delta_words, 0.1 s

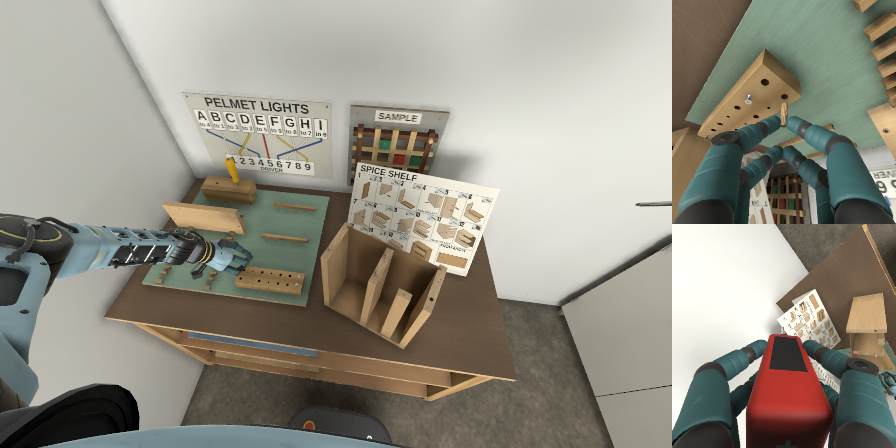R 438 189 179, 8 78 62, -72 48 -50, 33, tips 20 -23 130, 19 26 130, -19 23 130, -19 -25 131. L -282 723 425, 43 84 33, -60 -1 80, 4, tips 18 9 131, 19 -11 131, -19 -7 130, -19 6 131. Base. Head 8 52. Camera 817, 0 79 62, 100 0 0

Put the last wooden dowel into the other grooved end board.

R up 1 near 1 close 15t499536481i501446454m501449460r501555455 L right 23 up 44 away 8 tipaway 5 close 4t500497499i500507498m500504498r500496498 B500500500
